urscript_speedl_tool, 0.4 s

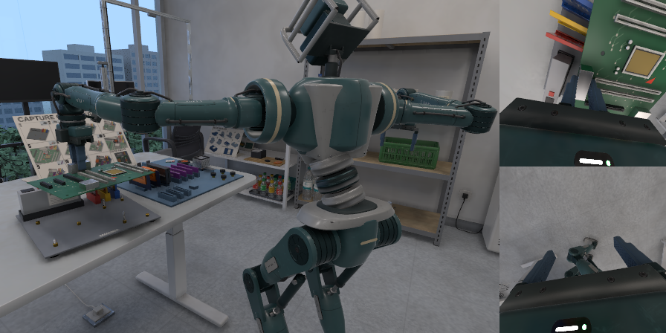R 641 245 1218, -1 100 1, 77 1 -63, 110. L -510 253 837, 0 100 0, 85 1 -53, 21. Base. Camera 413, 1 28 96, 100 -3 0

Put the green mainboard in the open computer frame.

speedl(in_tool([0.000, 0.000, 0.000, 0.00, 0.00, 0.00]), a=5) # right
rq_move(0) # right
speedl(in_tool([-0.017, 0.018, 0.088, -0.01, 0.01, 0.36]), a=5) # left
rq_move(254) # left
set_base([0.000, 0.000, 0.000])
